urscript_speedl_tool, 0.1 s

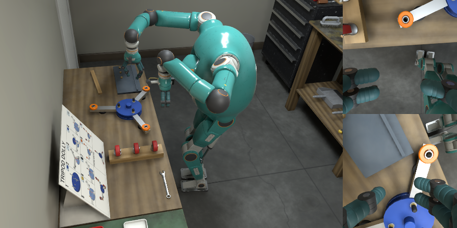R -157 1046 1509, 1 100 0, 98 -1 -22, 36, tips 0 -27 146, 12 26 146, -12 26 147. L 15 979 1205, 1 100 0, -10 0 100, 46, tips 0 32 129, 12 -31 130, -12 -31 130. Base. Camera 1187, 3 66 75, 100 -5 0

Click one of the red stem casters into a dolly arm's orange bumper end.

speedl(in_tool([0.000, 0.000, 0.000, 0.00, 0.00, 0.00]), a=5) # right
rq_move(181) # right
set_thumb([0.000, 0.000, 0.000]) # right
set_index([0.000, 0.000, 0.000]) # right
set_middle([0.000, 0.000, 0.000]) # right
speedl(in_tool([0.000, 0.000, 0.000, 0.00, 0.00, 0.00]), a=5) # left
rq_move(162) # left
set_thumb([0.000, 0.000, 0.000]) # left
set_index([0.000, 0.000, 0.000]) # left
set_middle([0.000, 0.000, 0.000]) # left
set_base([-0.031, 0.128, 0.22])
